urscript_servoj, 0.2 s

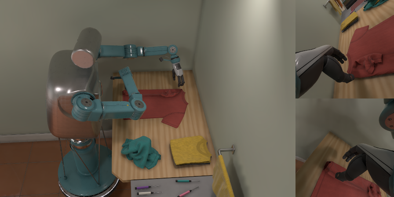R joints 75 -10 -88 94 47 -65 33, 334 223 854, 0 1 -100, 30 95 0, 53, tips 15 13 124, 21 81 126, 4 82 125. L joints 78 18 -40 36 77 -78 -66, 668 204 866, 2 0 -100, -34 94 0, 53, tips 15 -13 125, 21 -81 126, 4 -81 126. Torso joints 248. Base. Camera 239 -1271 2220, 11 70 -71, 99 -14 2
servoj([1.3123, -0.1776, -1.5356, 1.6367, 0.8132, -1.1415, 0.5688]) # right
rq_move(113) # right
set_thumb([0.015, 0.013, 0.124]) # right
set_index([0.021, 0.081, 0.126]) # right
set_middle([0.004, 0.082, 0.125]) # right
servoj([1.3657, 0.3193, -0.6969, 0.6323, 1.3387, -1.3603, -1.1536]) # left
rq_move(113) # left
set_thumb([0.015, -0.013, 0.125]) # left
set_index([0.021, -0.081, 0.126]) # left
set_middle([0.004, -0.081, 0.126]) # left
set_torso([0.248])
set_base([0.000, 0.000, 0.0000])

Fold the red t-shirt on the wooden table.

servoj([1.2994, -0.1986, -1.5483, 1.5892, 0.8156, -1.1103, 0.5364]) # right
rq_move(149) # right
set_thumb([0.016, 0.026, 0.122]) # right
set_index([0.020, 0.073, 0.125]) # right
set_middle([0.004, 0.078, 0.124]) # right
servoj([1.3176, 0.3442, -0.6848, 0.6918, 1.3398, -1.3263, -1.1601]) # left
rq_move(126) # left
set_thumb([0.015, -0.015, 0.124]) # left
set_index([0.021, -0.079, 0.126]) # left
set_middle([0.004, -0.079, 0.126]) # left
